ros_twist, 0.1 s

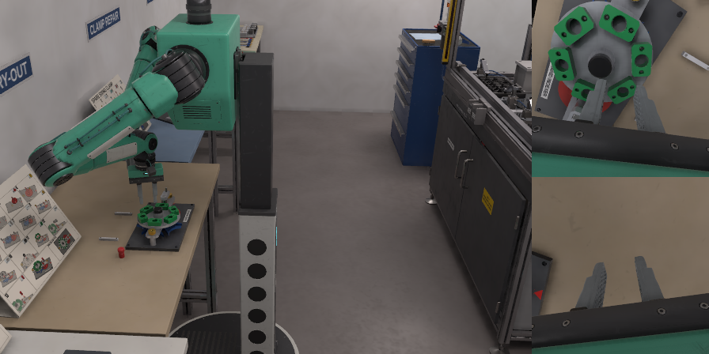R 385 -254 102, 0 1 -100, 56 -83 0, 35. L 247 37 125, 0 0 -100, 96 29 0, 34. Base. Camera -230 1693 1009, 4 -90 -43, -100 -5 1

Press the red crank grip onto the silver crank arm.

right_twist: {linear: {x: 0.000, y: 0.000, z: 0.000}, angular: {x: 0.00, y: 0.00, z: 0.00}}
right_gripper: {position: 0.035}
left_twist: {linear: {x: 0.065, y: 0.213, z: -0.046}, angular: {x: 0.00, y: 0.00, z: 0.64}}
left_gripper: {position: 0.034}
cmd_vel: {linear: {x: 0.000, y: 0.000}, angular: {z: 0.00}}
